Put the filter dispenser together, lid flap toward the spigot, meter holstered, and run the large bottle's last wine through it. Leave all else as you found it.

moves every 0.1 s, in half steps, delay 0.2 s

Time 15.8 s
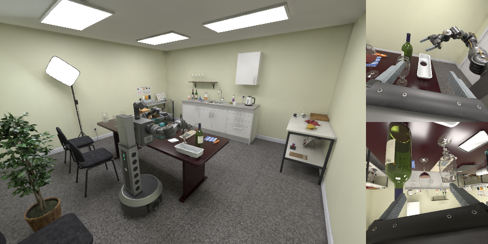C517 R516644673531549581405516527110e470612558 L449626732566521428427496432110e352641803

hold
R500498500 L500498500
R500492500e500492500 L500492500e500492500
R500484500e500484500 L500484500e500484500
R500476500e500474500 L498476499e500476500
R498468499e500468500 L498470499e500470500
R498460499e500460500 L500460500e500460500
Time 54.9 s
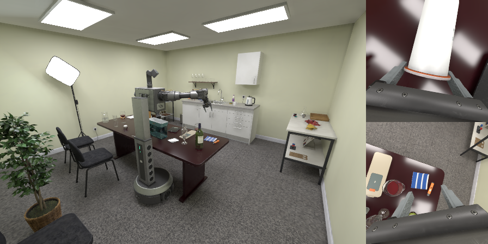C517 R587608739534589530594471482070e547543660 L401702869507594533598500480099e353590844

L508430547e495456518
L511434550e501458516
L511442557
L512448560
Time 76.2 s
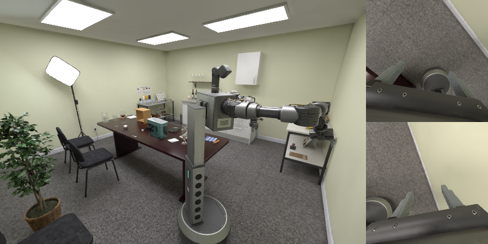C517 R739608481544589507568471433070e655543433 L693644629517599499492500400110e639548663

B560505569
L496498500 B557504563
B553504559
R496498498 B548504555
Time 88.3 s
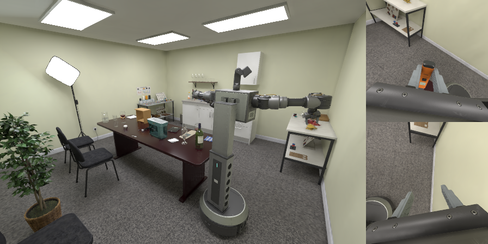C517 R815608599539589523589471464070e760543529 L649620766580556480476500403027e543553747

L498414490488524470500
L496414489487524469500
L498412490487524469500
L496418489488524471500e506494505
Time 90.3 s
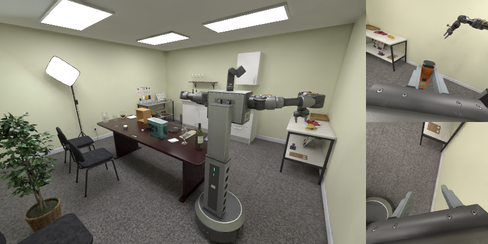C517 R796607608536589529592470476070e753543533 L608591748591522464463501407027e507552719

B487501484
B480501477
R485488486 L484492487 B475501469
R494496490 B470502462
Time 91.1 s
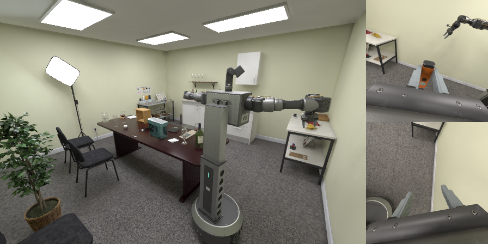C517 R788608570539589523588471463070e736543504 L622592735585522452450500413027e515552720

B450504439
L494498495 B445504433
L499500497 B442504432
R500500500 B440505427
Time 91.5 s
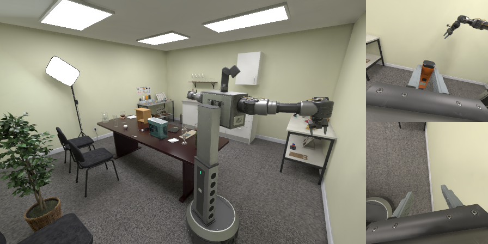C517 R768608524542589516581471449070e707543470 L634592716575522437436500423027e525552720

B437505422
L498498499 B435506419
B432506418
B432506416
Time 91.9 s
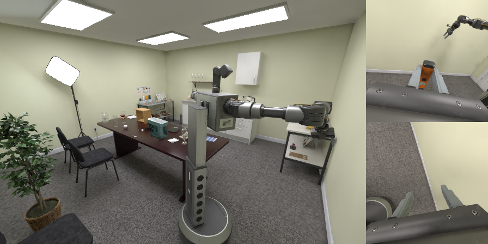C517 R733608473545589506568471433070e662543434 L643592689560522423421500439027e537552716

B429506415
B429507412
R498498504 B428507411
R497498501 B427507410
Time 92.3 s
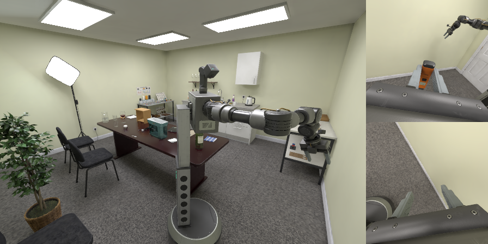C517 R671608420545589494547471416070e585543400 L645592652536522409407500463027e552552707

B428507413
B428507412
B428507412
B430506415
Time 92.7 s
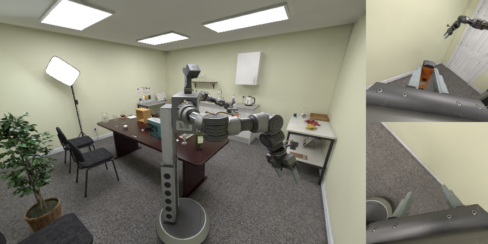C517 R612608390542589484526471408070e532543391 L639592623514522404401500485027e560552699

B431506417
B433506419
R501498503 B436505422
B438505425
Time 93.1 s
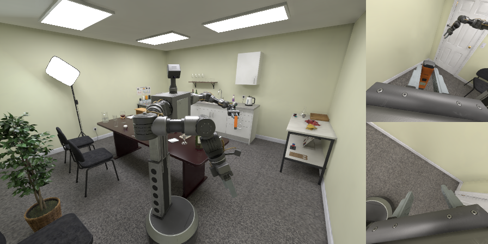C517 R541608375537589474502471404070e463543396 L625592593490522403401500511027e568552686

B440505430
B443504432
R503498504 B447504438
L503500504 B451503443
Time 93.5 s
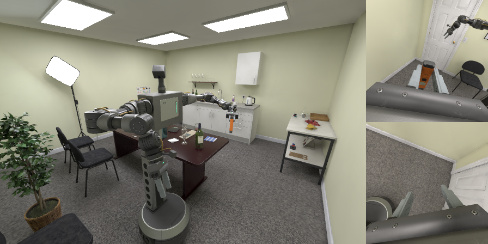C517 R476608377530589466481471406070e404543415 L607592570468522408405500533027e573552673

B454503447
L504502502 B458502454
B462502457
R504500500 B467501463
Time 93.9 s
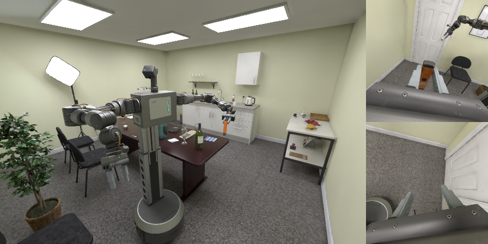C517 R427608388524589461465471411070e361543439 L590592556453522415413500549027e574552663

L502500501 B471501468
B476501476
L504502500 B481500480
B486500486
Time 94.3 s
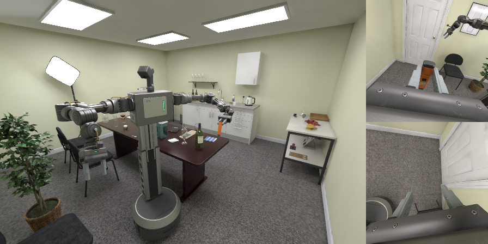C517 R396608401519589459455471416070e335543460 L577592549443522421419500558027e573552656

R505500498 B491500490
L503502499
R504502497 B495500499
B486500505
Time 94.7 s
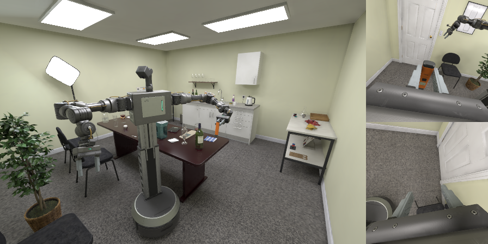C517 R386608406518589458452471418070e325543469 L572592548440522423421500561027e572552654

B473500512
B462499522
R494490513 L494492517 B452498530
B443498534
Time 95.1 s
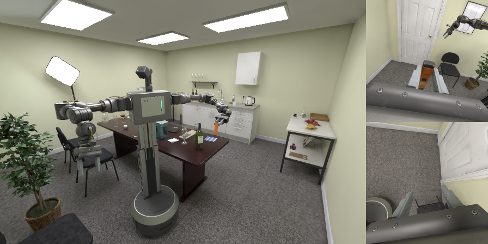C517 R386609412518589459453471416070e323543476 L569593557441523422420499560027e566552665

R502496505 L501498507 B436497535
B432497537
B430497538
L496498500 B430497537
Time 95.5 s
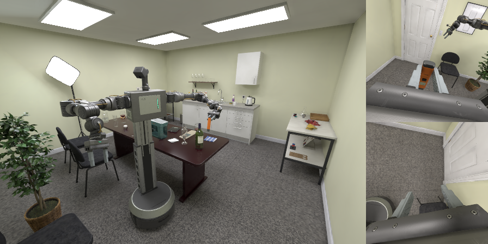C517 R389608429521589460460471413070e321543484 L560592589448522417415500553027e551552690

B433497535
B438497532
B445497527
L504502493 B455498521
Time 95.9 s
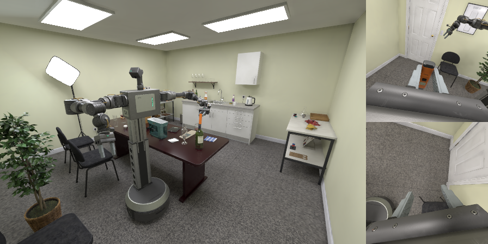C517 R390608450526589462469471410070e318543498 L543592627457522412410500544027e525552727

B465498514
R499504493 L503502490 B477499508
R501504494 B489499504
B496499503
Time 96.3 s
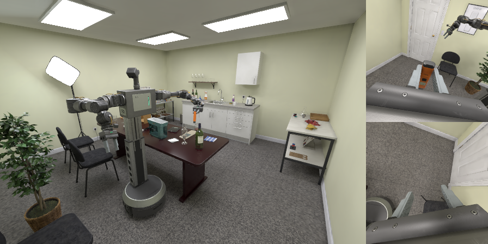C517 R389607464528589464475471408070e314543508 L531592650463522410407500538027e503552752

B496499510
B492499520
L499498506 B487499529
R497492510 B483498536
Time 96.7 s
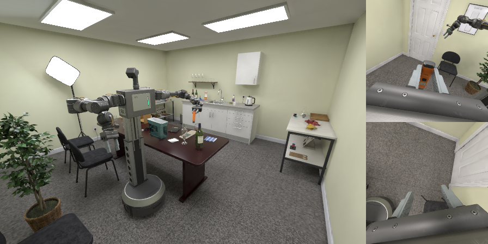C517 R392609464528589465477471407070e314543509 L531592652464523409407500537027e501552754

B478498543
L497498505 B475498548
B472498553
R502502496 B470497561
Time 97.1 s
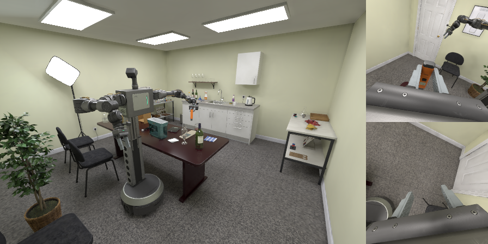C517 R408608474532589468488471405070e326543508 L524592677475522406403500525027e485552772

R500500500 L497498501 B467497566
B464497571
L496498504 B462497575
R496498503 B461496579
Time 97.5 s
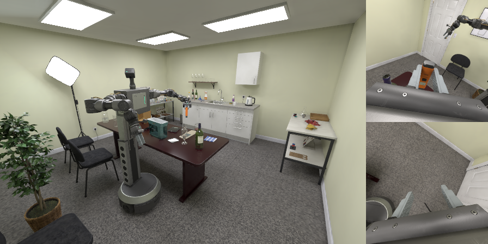C517 R433608491538589475505471404070e344543510 L509592713493522403400500507027e453552798

B459496583
L498500499 B458496584
B459496584
B458496585
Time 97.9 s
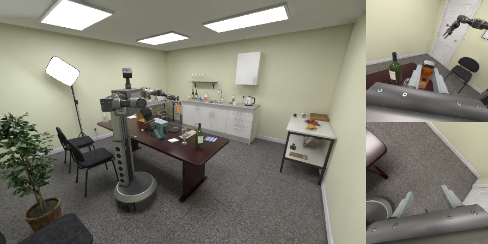C517 R459608525543589486531471409070e371543520 L474592759519522404402500481027e392552828

B459496583
L499498497 B459496581
B461496579
B462497575
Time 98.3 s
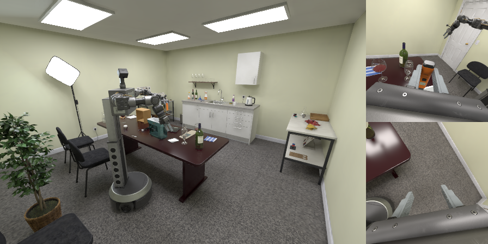C517 R476608562545589497552471420070e392543535 L431592792542522412410500456027e335552838

B464497570
B466497566
R501500498 B469498562
B472498554
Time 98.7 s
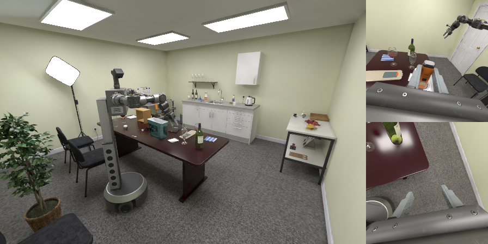C517 R482608593545589506567471432070e403543548 L393592809559522422420500440027e296552837

R502500496 L504500497 B475499547
B478499540
L506500496 B482499534
R502502496 B486499528
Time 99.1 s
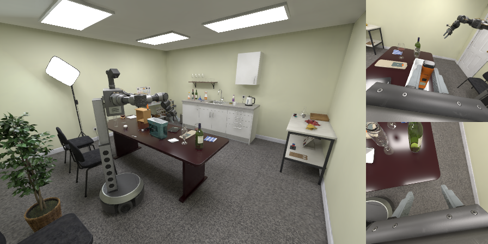C517 R482608619543589513577471444070e413543563 L359592818571522433431500427027e257552829

B490499520
B494500513
R501502498 L504500500
hold
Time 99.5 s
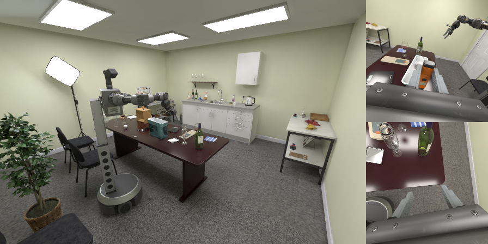C517 R480608630542589516581471449070e415543570 L343592819575522438437500423027e238552822

hold
hold
hold
hold
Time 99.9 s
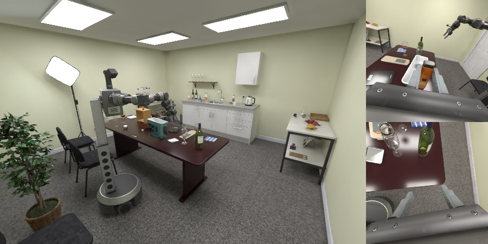C517 R481608630542589516581471450070e415543570 L344592819576522438437500422027e237552821

hold
hold
hold
hold
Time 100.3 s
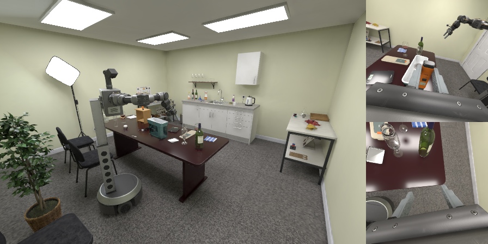C517 R481608631542589517581471450070e416543571 L343592820576522439437500422027e236552821

hold
B502500499
B511500496
B526500490
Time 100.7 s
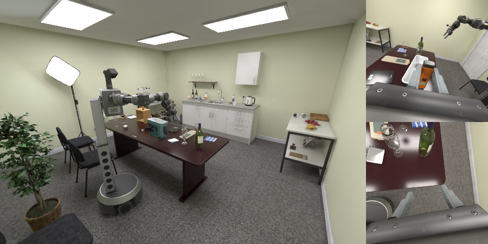C517 R481608631542589517581471450070e416543571 L343592820576522439437500422027e236552821

B541500487
B549500486
B547500486
B538500487
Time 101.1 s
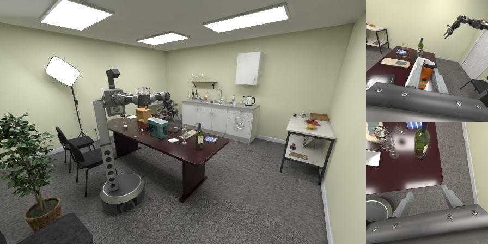C517 R488607628543589515579470447070e420543571 L358591823574522436434500425027e249552828

B522500493
hold
hold
hold
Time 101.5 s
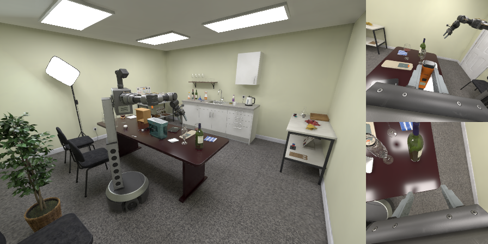C517 R502609631542590513578471445070e431543574 L378593829571523433432499427027e269552837

hold
hold
hold
hold
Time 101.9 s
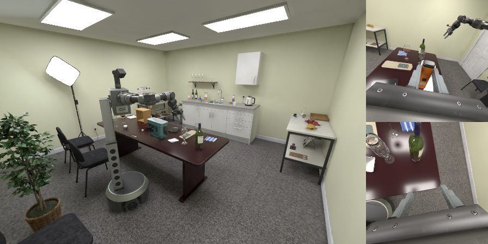C517 R498607629544589514578470445070e431543574 L373591827572522434432500426027e268552836

hold
hold
hold
L500508500
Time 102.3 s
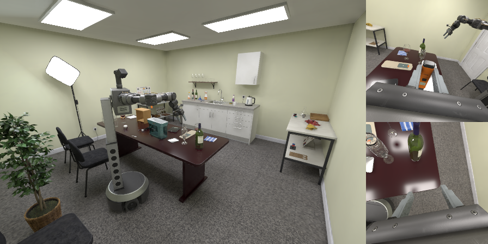C517 R499608629543589514578471444070e431543574 L374592828571522434432500427027e268552837

L494546499
L478588495
L463614493498500499500
L457618492
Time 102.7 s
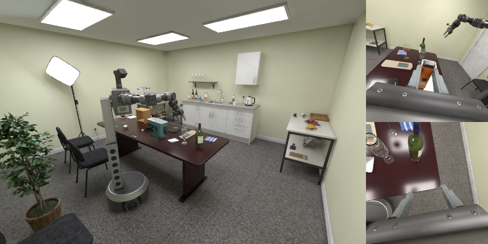C517 R500608630543589514578471444070e430543574 L374597827571523434432500427027e268553837

L460618491
L464616491
L471608492
L470602494499502502500
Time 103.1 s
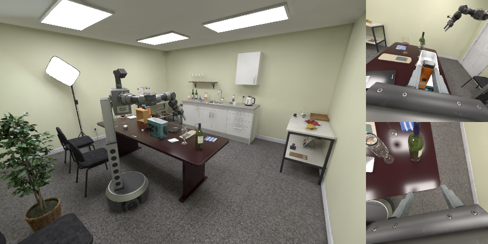C517 R499608630543589514578471444070e430543574 L366620826571521433432500427027e271560837

L471592492
L475584492
L496562485
L516546477
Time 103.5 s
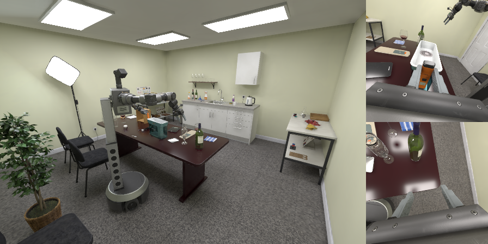C517 R499608630543589514578471444070e430543574 L360641824571522433431499428027e276573835

L533532470
L533530470
L522518479
L508508493
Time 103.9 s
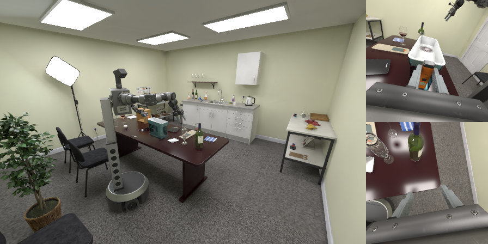C517 R499608630543589514578471444070e431543574 L364649819571522433431499428027e281579834

hold
hold
hold
L509516491496500496500
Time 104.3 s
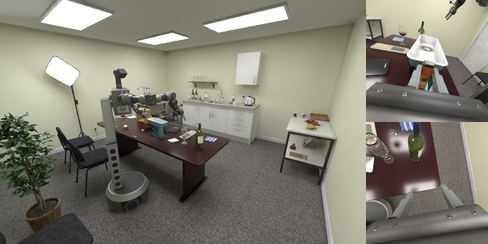C517 R499608630543589514578471444070e431543574 L365650818571522433431499427027e282580834

L518534482491500491500
L519546476491500491500
L516542481
L512536486500500500500
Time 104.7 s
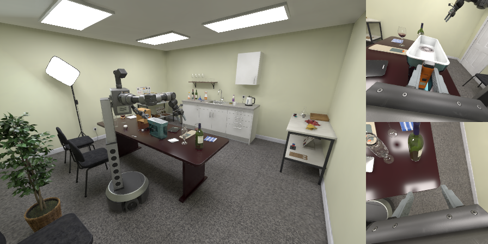C517 R499608629543589514578471444070e431543574 L367654816571517432431499428027e284585832

L510528489
L507526490503500504500
L507528495
L506530496
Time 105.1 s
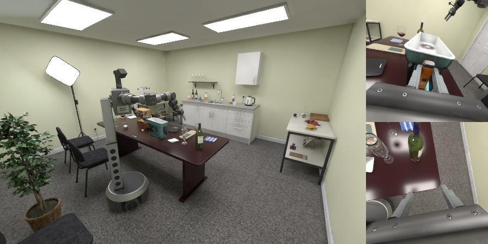C517 R499608630543589514578471444070e431543574 L370662813571516432431499428027e288594828

L504534496
L504534496
L504534496
L504534496
